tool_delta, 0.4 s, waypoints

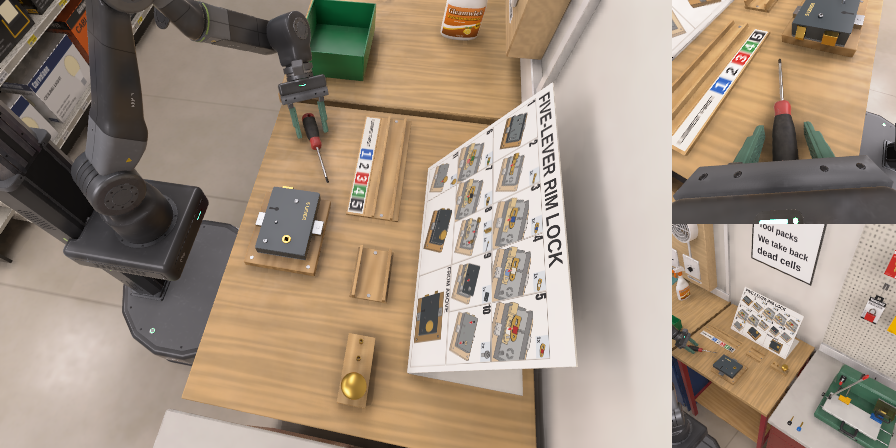R -87 753 664, 18 74 -65, -96 0 -26, 55. Base. Camera 1672, -3 88 47, 100 4 0

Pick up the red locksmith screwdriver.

R500500500500500501460 B500500500
